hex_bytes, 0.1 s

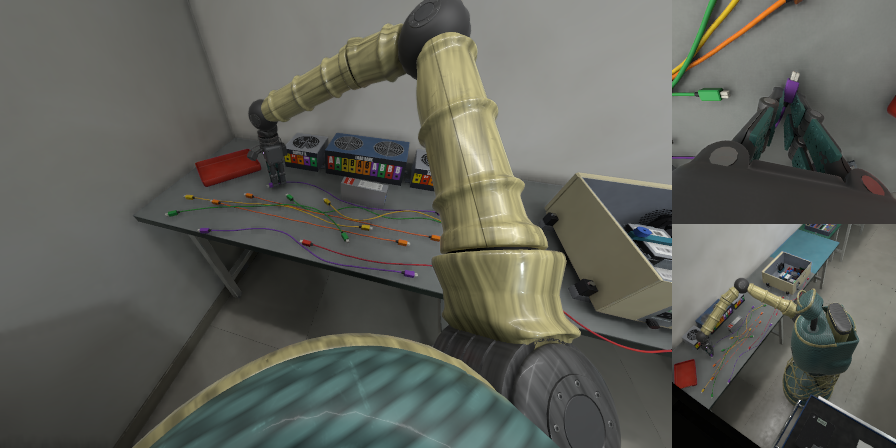R -218 496 704, 0 100 0, -46 0 89, 12. Base. Head -27 46. Camera 527, 0 72 69, 100 0 0

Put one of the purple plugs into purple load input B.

7D77A572C802803819FFF800800800800800
